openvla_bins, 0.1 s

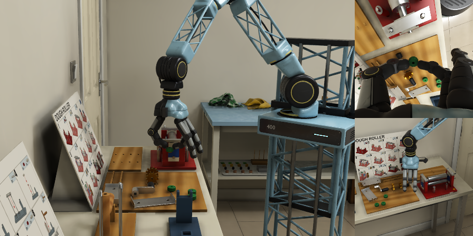R -25 104 1579, -2 98 21, 94 9 -33, 18, tips 0 -23 158, 30 100 175, 0 18 160, -30 95 176. Base. Camera 1404, 2 -98 -21

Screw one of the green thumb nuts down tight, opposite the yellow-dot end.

127 122 132 128 105 124 5 128 128 128 128 128 128 128 128 128 128 128 128 128 128 128
